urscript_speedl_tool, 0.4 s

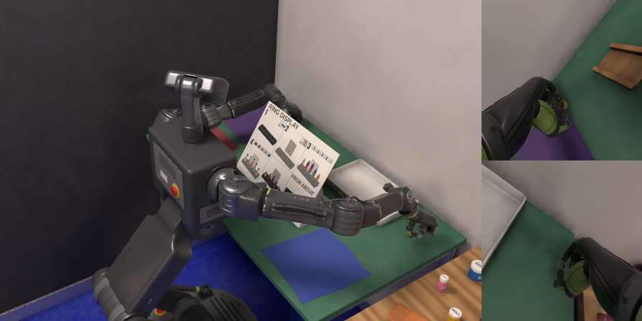R 617 1320 1369, 5 99 -11, 96 -2 30, 8, tips 17 31 106, 18 64 108, 6 44 68, -10 42 60, -22 41 54. L 231 1320 2055, -4 99 13, -93 1 -36, 9, tips 18 -30 106, 18 -64 107, 6 -44 68, -10 -42 61, -21 -40 54. Base. Camera 1347, 0 59 81, 100 -1 0

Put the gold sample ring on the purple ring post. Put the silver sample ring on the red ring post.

speedl(in_tool([0.013, -0.072, -0.089, 0.00, 0.00, -0.05]), a=5) # right
rq_move(241) # right
set_thumb([0.000, 0.000, 0.000]) # right
set_index([0.000, 0.000, 0.000]) # right
set_middle([0.000, 0.000, 0.000]) # right
set_ring([0.000, 0.000, 0.000]) # right
set_little([0.000, 0.000, 0.000]) # right
speedl(in_tool([-0.052, 0.074, -0.082, 0.01, -0.01, 0.09]), a=5) # left
rq_move(238) # left
set_thumb([0.000, 0.000, 0.000]) # left
set_index([0.000, 0.000, 0.000]) # left
set_middle([0.000, 0.000, 0.000]) # left
set_ring([0.000, 0.000, 0.000]) # left
set_little([0.000, 0.000, 0.000]) # left
set_base([0.000, 0.000, 0.000])
